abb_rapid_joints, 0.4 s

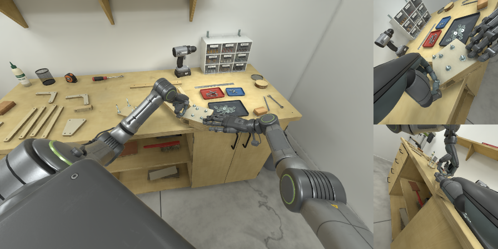R joints 64 -14 22 63 -67 -87, 681 244 910, -4 38 -92, -10 92 38, 27, tips 66 123 89, 30 164 123, 5 173 131, -20 166 123, -47 145 104. L joints 20 40 104 29 -86 23, 651 470 960, -1 1 -100, -99 -17 1, 0, tips 21 -42 128, 22 -66 130, 8 -52 80, -11 -48 72, -25 -47 65. Torso joints 812. Camera 122 52 1545, 58 42 -70, 59 -81 0
T_ROB_R: MoveAbsJ [63.9,-14.1,22.3,62.6,-66.8,-86.9], vmax, fine, tool0;
T_ROB_R: g_MoveTo 27.4;
T_ROB_R: Set_thumb [66.2,123.2,89.1];
T_ROB_R: Set_index [30.0,164.2,123.2];
T_ROB_R: Set_middle [4.7,172.6,130.9];
T_ROB_R: Set_ring [-19.8,165.9,122.9];
T_ROB_R: Set_little [-47.1,144.7,103.7];
T_ROB_L: MoveAbsJ [20.4,39.7,104.3,29.3,-86.4,22.6], vmax, fine, tool0;
T_ROB_L: g_MoveTo 0.0;
T_ROB_L: Set_thumb [20.8,-42.4,128.1];
T_ROB_L: Set_index [22.0,-66.0,129.9];
T_ROB_L: Set_middle [8.0,-52.5,80.2];
T_ROB_L: Set_ring [-11.5,-47.8,72.1];
T_ROB_L: Set_little [-25.4,-47.5,64.8];
Set_torso [812.2];

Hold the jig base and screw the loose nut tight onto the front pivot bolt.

T_ROB_R: MoveAbsJ [64.8,-14.3,20.7,61.7,-66.3,-86.7], vmax, fine, tool0;
T_ROB_R: g_MoveTo 12.7;
T_ROB_R: Set_thumb [66.4,123.1,89.1];
T_ROB_R: Set_index [30.3,165.0,122.3];
T_ROB_R: Set_middle [5.6,163.6,137.9];
T_ROB_R: Set_ring [-19.5,165.6,122.9];
T_ROB_R: Set_little [-47.2,145.0,103.9];
T_ROB_L: MoveAbsJ [21.2,45.1,95.9,53.3,-77.5,-8.3], vmax, fine, tool0;
T_ROB_L: Set_thumb [20.9,-49.4,124.9];
T_ROB_L: Set_index [23.1,-59.9,126.6];
T_ROB_L: Set_middle [8.0,-53.5,74.6];
T_ROB_L: Set_ring [-12.4,-49.5,67.2];
T_ROB_L: Set_little [-25.3,-49.1,60.9];
